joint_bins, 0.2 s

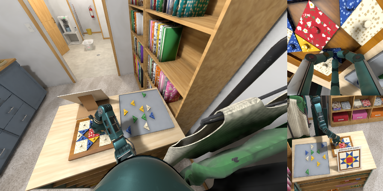R joints -31 25 94 42 -108 114, 412 280 881, 0 0 -100, 41 -91 0, 14, tips 0 -15 152, 13 7 152, -14 8 152. Torso joints 675. Base. Camera 110 -2 1571, 69 -1 -72, -2 -100 0

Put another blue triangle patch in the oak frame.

129 131 133 130 121 133 34 128 125 128 130 130 128 126 129 128 128 128 128 128
